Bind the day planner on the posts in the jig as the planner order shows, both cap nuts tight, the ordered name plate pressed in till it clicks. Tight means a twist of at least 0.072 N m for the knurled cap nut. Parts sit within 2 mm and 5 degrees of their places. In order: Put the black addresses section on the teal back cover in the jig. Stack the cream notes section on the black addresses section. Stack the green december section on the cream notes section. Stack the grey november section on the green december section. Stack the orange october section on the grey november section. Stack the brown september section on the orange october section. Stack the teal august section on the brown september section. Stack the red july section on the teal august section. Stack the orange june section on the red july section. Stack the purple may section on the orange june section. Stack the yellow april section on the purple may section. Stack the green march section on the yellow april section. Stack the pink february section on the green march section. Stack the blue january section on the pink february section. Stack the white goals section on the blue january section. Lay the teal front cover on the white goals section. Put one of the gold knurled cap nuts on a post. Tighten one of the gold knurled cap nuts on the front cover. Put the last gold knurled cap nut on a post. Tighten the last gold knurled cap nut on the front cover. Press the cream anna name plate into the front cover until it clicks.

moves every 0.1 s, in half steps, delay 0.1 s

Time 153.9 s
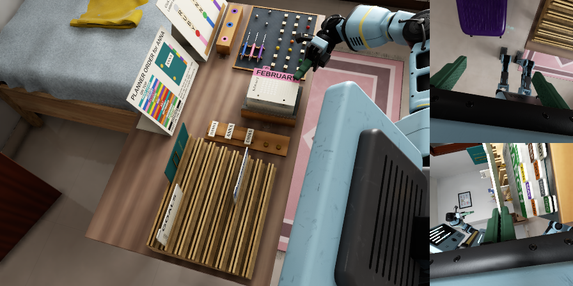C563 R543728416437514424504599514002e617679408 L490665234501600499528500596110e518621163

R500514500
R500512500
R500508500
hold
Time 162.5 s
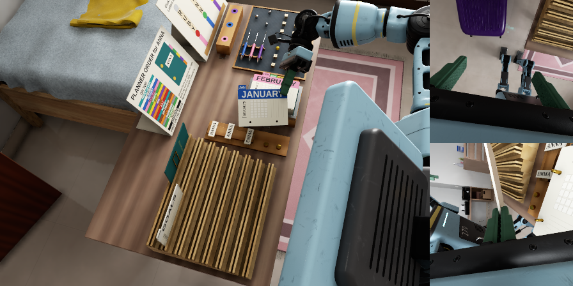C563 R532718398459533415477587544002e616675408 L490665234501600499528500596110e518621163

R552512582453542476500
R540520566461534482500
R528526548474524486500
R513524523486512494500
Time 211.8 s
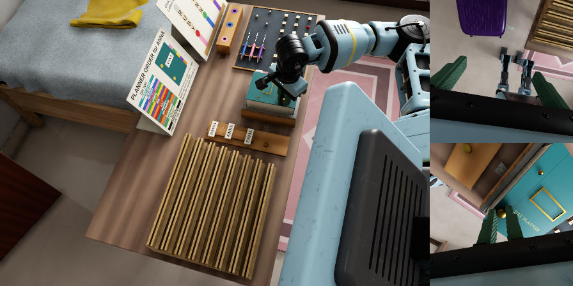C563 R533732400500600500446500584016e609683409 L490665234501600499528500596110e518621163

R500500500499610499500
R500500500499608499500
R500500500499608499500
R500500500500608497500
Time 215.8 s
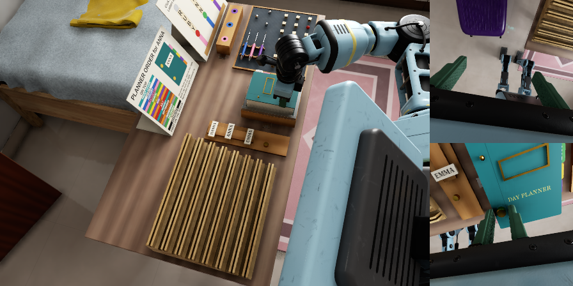C563 R533732400500600500526499597024e608683409 L490665234501600499528500596110e518621163

R500500500500394503500
R500500500501394501500
R500500500501394501500
R500500500500394500500
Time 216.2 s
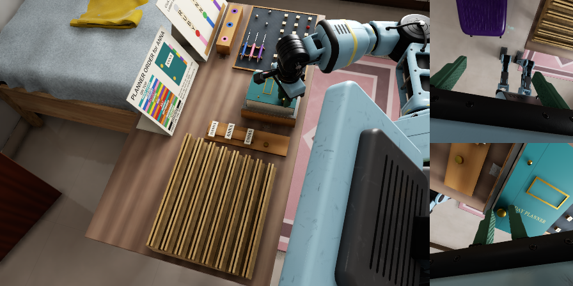C563 R533732400500600501450499587024e609683409 L490665234501600499528500596110e518621163

R500500500500394500500
R500500500499394501500
R500500500500394503500
R500500500501394501500
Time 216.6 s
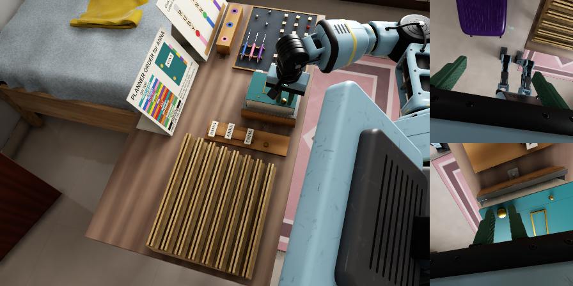C563 R533732400500600500403500526024e609683409 L490665234501600499528500596110e518621163

R500500500501394501500
R500500500501394501500
R500500500500418500500
R500500500500460500500
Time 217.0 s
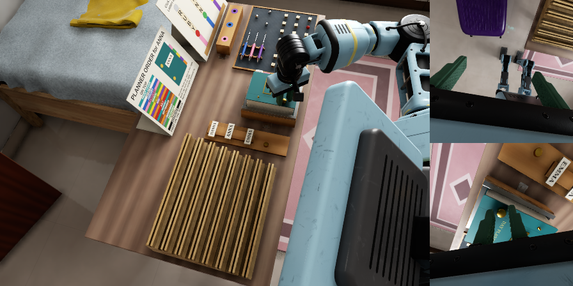C563 R533732400499600500412500452024e609683409 L490665234501600499528500596110e518621163

hold
hold
hold
R500500500500500500477
hold
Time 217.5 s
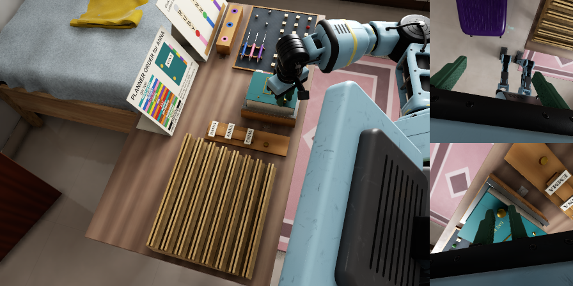C563 R533732400500600500418500443024e609683409 L490665234501600499528500596110e518621163

hold
hold
R500500500500522500500
R500500500499562499500
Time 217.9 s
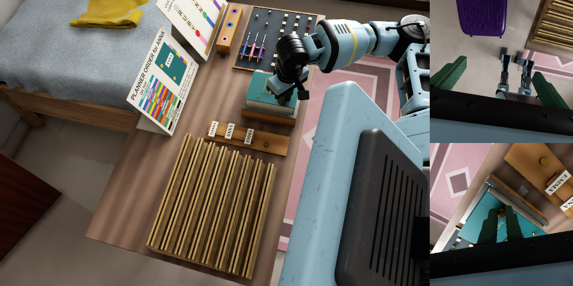C563 R533732400500600500418500443015e609683409 L490665234501600499528500596110e518621163

R500500500499592499500
R500500500499600499500
R500500500500602497500e500494503
R500500500500602497500
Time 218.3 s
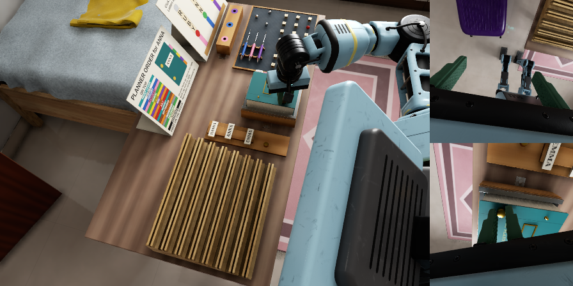C563 R533732400499600500400499498015e609683409 L490665234501600499528500596110e518621163

R500500500500602497500
R500500500499602499500
R500500500499602499500
R500500500499602499500
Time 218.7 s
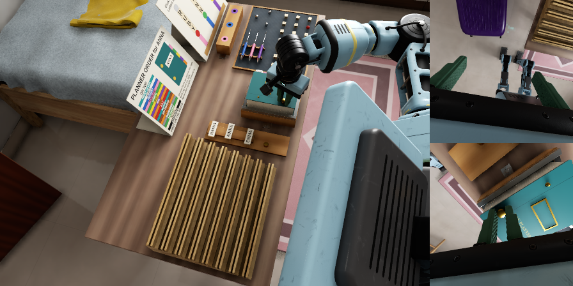C563 R533732400500600500426499567015e609683409 L490665234501600499528500596110e518621163

R500500500500602497500
R500500500500602497500
R500500500499602499500
R500500500499602499500
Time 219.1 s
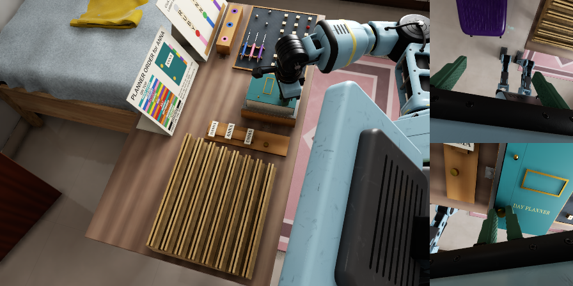C563 R533732400500600501492499600015e608683409 L490665234501600499528500596110e518621163

R501500499499602499500
R501500499499602499500
R501500499499602499500
R501500499499602499500
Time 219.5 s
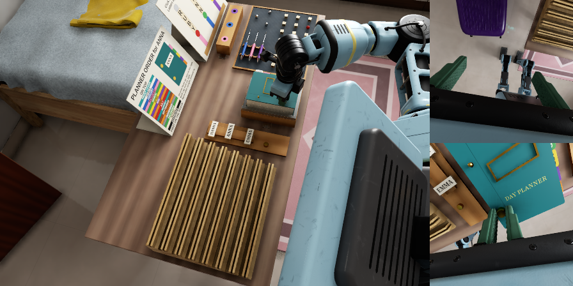C563 R533732400500600500562499578015e608683409 L490665234501600499528500596110e518621163

R501500499499602499500
R501500499499602499500
R501500499500592497500
R501500499500574497500
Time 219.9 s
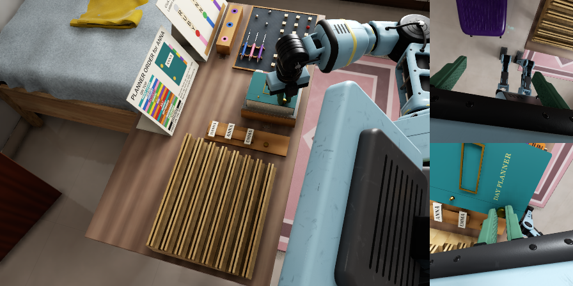C563 R533732400500600500599500515015e609683409 L490665234501600499528500596110e518621163

R501500499499558499500
R500500500499544499500
R500500500499536499500
R500500500500534500500
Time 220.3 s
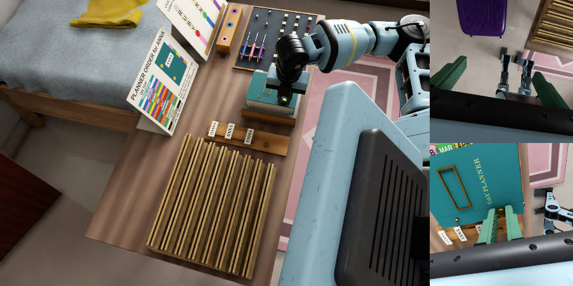C563 R533732400500600500596500471015e609684409 L490665234501600499528500596110e518621163

R500500500500526500500
R500500500500514500500
hold
hold
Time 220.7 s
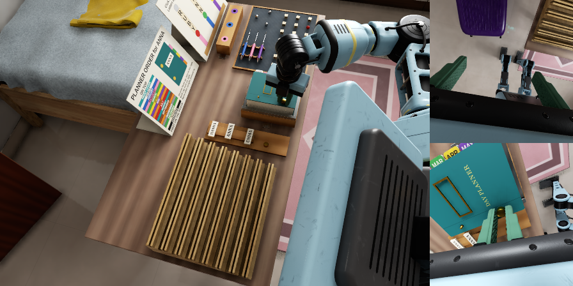C563 R533732400500600500589500454015e609684409 L490665234501600499528500596110e518621163

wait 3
R501502501
hold
hold
R501502501499512499500
R501502501499526499500
R500502500501534499500
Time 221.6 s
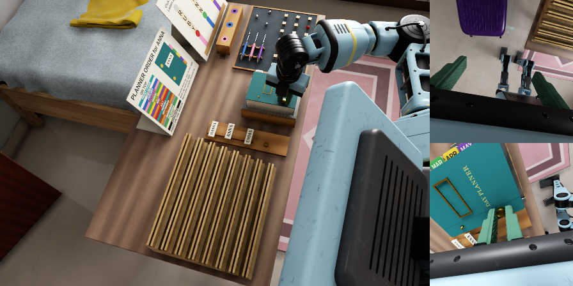C563 R533732400500600499587500451015e609683409 L490665234501600499528500596110e518621163

R500502500501532499500
R500502500500520500500
hold
hold
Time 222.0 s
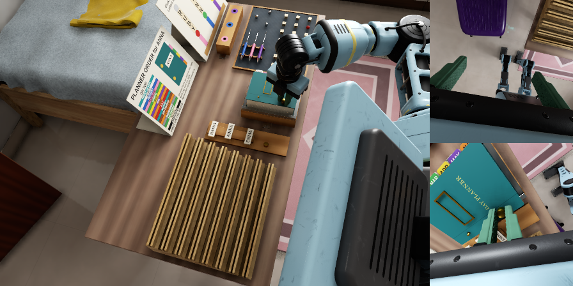C563 R533732400500600500575500434014e609684409 L490665234501600499528500596110e518621163

R500502500500500500510
hold
hold
hold
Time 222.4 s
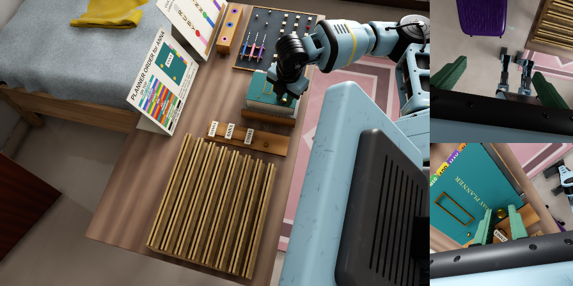C563 R533732400500600500575500434024e609684409 L490665234501600499528500596110e518621163

R500498500
R500490500500496500500
R500482500500490500512
R499472499500468500500
R497466497500444500500
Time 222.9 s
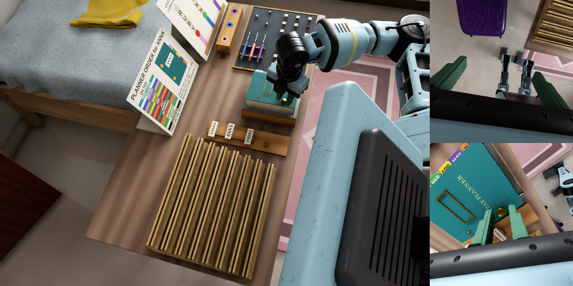C563 R533731400500600500577500436033e609683409 L490665234501600499528500596110e518621163

R495472491500418500500e489502502
R491482484501402501500e486502502
R487492477500396503500
R485500473500394500500
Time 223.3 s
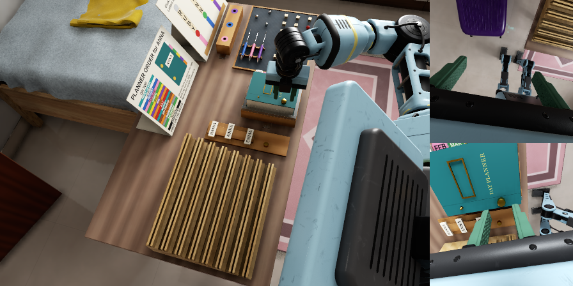C563 R532725398500600500599500487036e606684410 L490665234500600499528500596110e518621163

R483502470500392500500
R483502470500394503500
R483500470500394503500
R483500470501394501500
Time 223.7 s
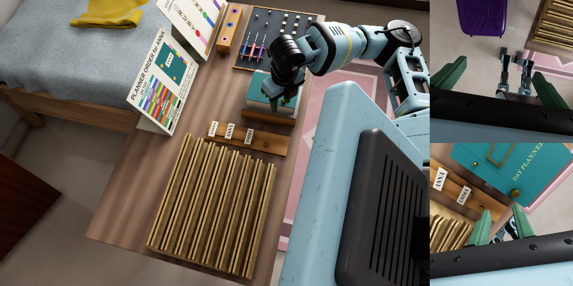C563 R528725392500600500579500561036e601688410 L490665234501600499528500596110e518621163

R483502470501394501500
R483502470499394501500
R483502470499392501500
R483502470500392503500e469510496
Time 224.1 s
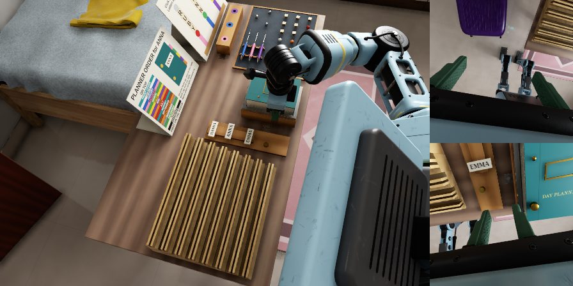C563 R525725385500600500513500599036e594692409 L490665234500600499528500596110e518621163

R483502470501394501500e470504498
R483500470501394501500e472496499
R483502473500394500500e475498499
R485506475499394501500
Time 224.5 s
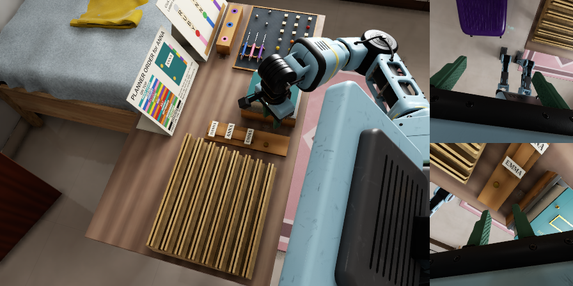C563 R521725379500600501438499578036e588693409 L490665234501600499528500596110e518621163

R489516483499394501500
R495524489499394501500
R497530494500394503500
R499534499501394501500
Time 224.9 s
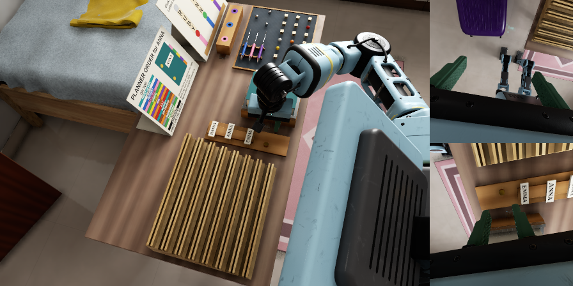C563 R519728375500600500401500511036e584695408 L490665234500600499528500596110e518621163

R500536500501394501500
R500534500499394501500
R500534500499396501500
R500538500501402501500
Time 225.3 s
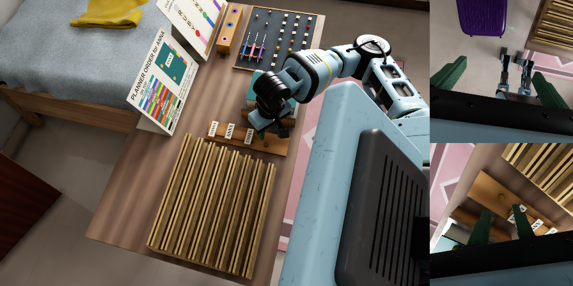C563 R518736374500600500422499438036e586697408 L490665234501600499528500596110e518621163

R500542500501424501500e506502500
R501542501500448500500
R501534501500472500500
R500526500
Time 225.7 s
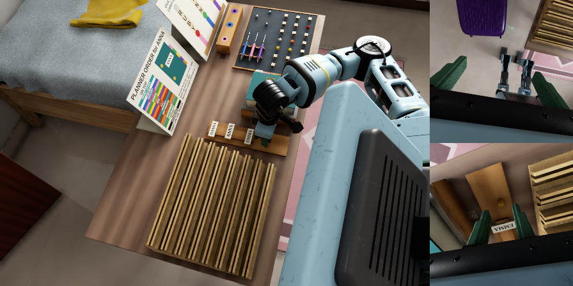C563 R519744375500600500468500405036e587698408 L490665234501600499528500596110e518621163

R499512499
hold
R500500500
hold
R500502500500500500491
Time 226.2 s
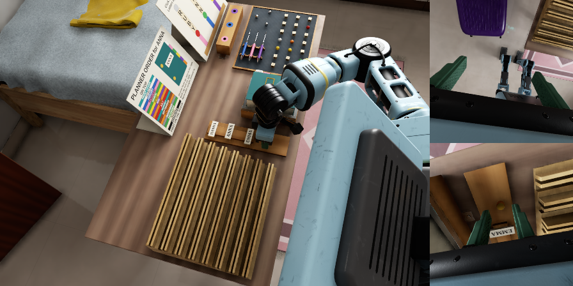C563 R519748375500600500472500404036e587699408 L490665234501600499528500596110e518621163

R500508500500496500500
R501518501500492500500
R501528501500490500500
R500532503500490500500
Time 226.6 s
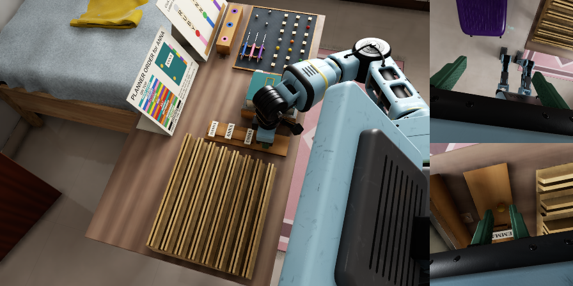C563 R519750375500600500476500403027e587700407 L490665234501600499528500596110e518621163

R499526501
R500518500
hold
R500502500
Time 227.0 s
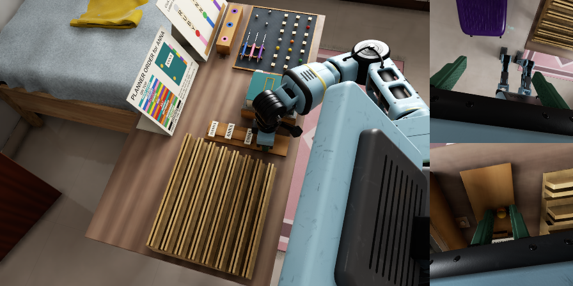C563 R519755375500600500480500402027e588701407 L490665234501600499528500596110e518621163

R500500500501498501473
hold
R500500500500500500500
hold
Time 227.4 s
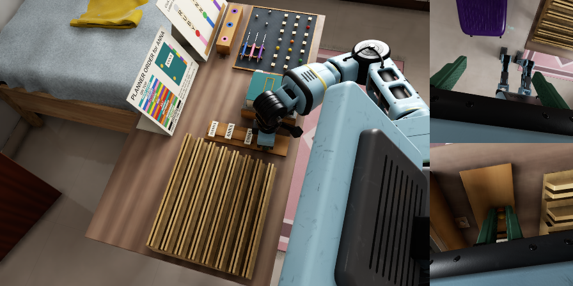C563 R519756375500600500481500402015e588701407 L490665234501600499528500596110e518621163

R500498500
R500488500
R500476500
R500458500
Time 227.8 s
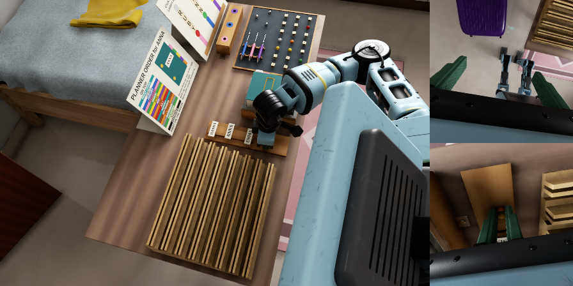C563 R519754375500600500480500402015e588701407 L490665234501600499528500596110e518621163

R500446500
R500452500
R500468500
R500484500
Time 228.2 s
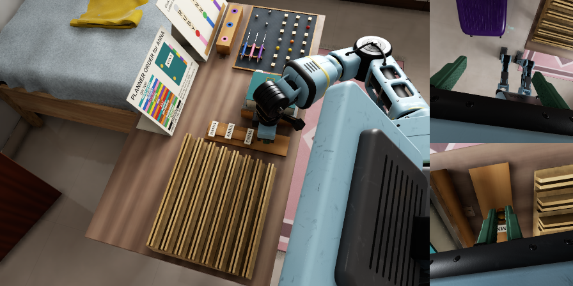C563 R519744375500600500480500402015e587698408 L490665234501600499528500596110e518621163

hold
hold
hold
R500486500
R500468500
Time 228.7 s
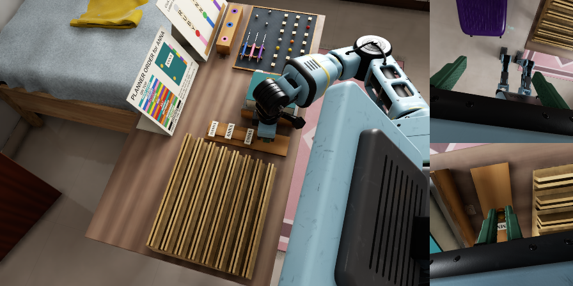C563 R519743375500600500480500402015e587698408 L490665234501600499528500596110e518621163

R500442503500502500500
R498424507500504500500
R496424525500506500500
R491436546499506499500
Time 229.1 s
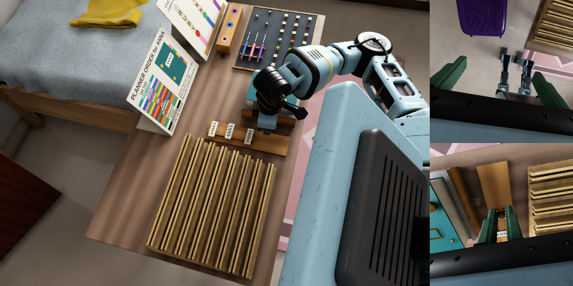C563 R518730376499600500478500402015e585695408 L490665234501600499528500596110e518621163

R488458572499506499500
R486476590500506500500
R484486597
R484492591501504501500
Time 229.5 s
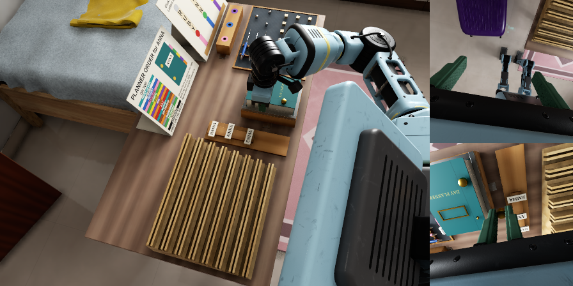C563 R516721392500600499474499404015e586691409 L490665234500600499528500596110e518621163

R488506569
R491518546503502500500
R495522524503502500500
R498518507
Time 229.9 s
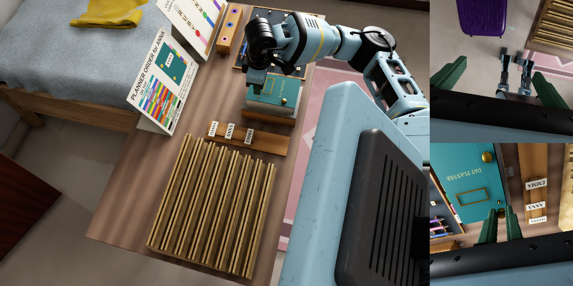C563 R513723405500600500472500404015e586691409 L490665234500600499528500596110e518621163

R500510500
hold
hold
R501508499
R504514499
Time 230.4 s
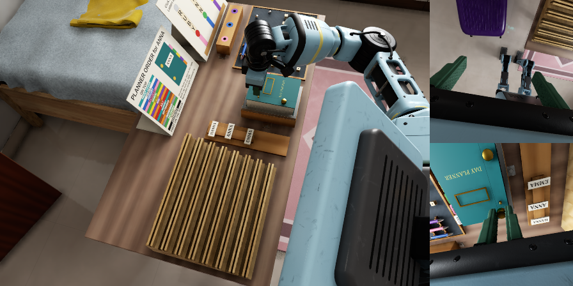C563 R513725406500600500472500404015e587691409 L490665234501600499528500596110e518621163

R506524500
R503528500
R501528499
R500520500
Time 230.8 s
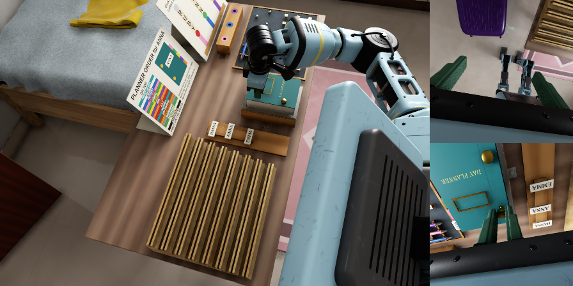C563 R514729406500600500472500404015e588692409 L490665234500600499528500596110e518621163

R500514500
R500508500
R500504500
hold
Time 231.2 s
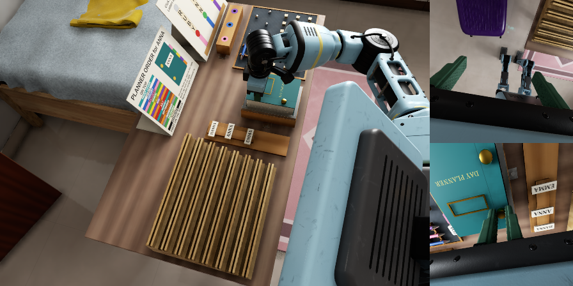C563 R514732406500600500472500404015e589693409 L490665234500600499528500596110e518621163

hold
R500504500499544499500
R500504500499586499500e500498500
R500504500499604499500
R500504500499606499500
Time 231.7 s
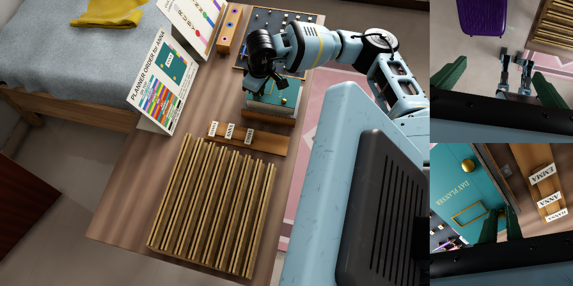C563 R514732406500600500437500423015e589693409 L490665234500600499528500596110e518621163

R500504500499608499500
R500504500499608499500
R500504500500606497500
R500504500500606497500
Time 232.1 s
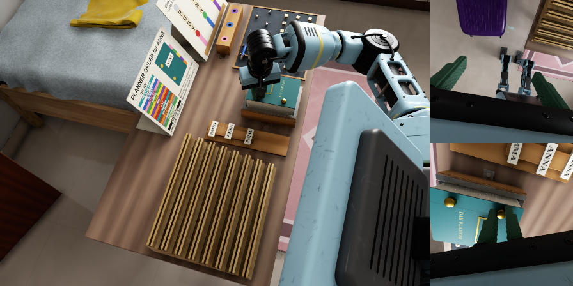C563 R514732405499600500400499490015e589693409 L490665234501600499528500596110e518621163

R499504501499606499500
R499504501499606499500
R500504500499608499500e497500500
R500504500500608497500
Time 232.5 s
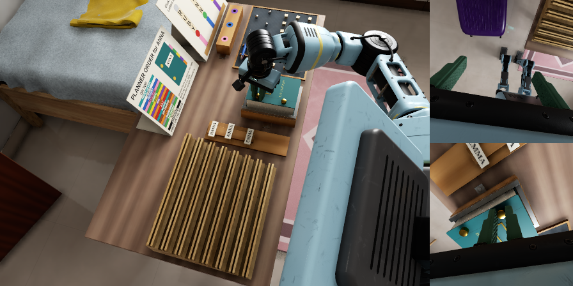C563 R514732405499600500422499563014e589694409 L490665234500600499528500596110e518621163

R500504500500606497500
R500504500499606499500
R500504500499606499500
R500504500499606499500
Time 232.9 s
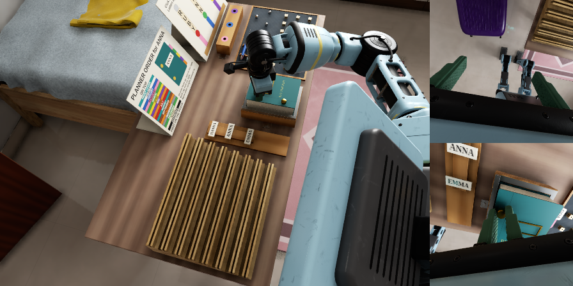C563 R514732406499600501489499599014e588694409 L490665234501600499528500596110e518621163

R501504501499606499500
R501504501499608499500e500500500
R501504501499608499500
R500504500499606499500
